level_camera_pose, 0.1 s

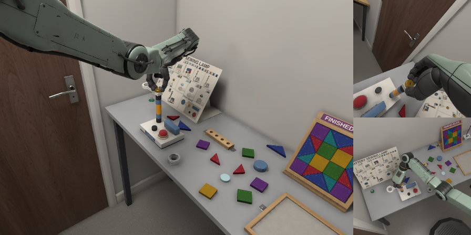R -74 481 992, -2 100 1, -91 -2 41, 22, tips 19 35 149, 30 77 150, 8 76 150, -13 48 79. Base. Camera 704, 1 54 84, 100 -2 0
R482620498498600501409498541022t500500500i500500500m500500500r500500500 B500500500

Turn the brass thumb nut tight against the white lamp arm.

R482620498498600501417498556023t500499500i500497500m500501499
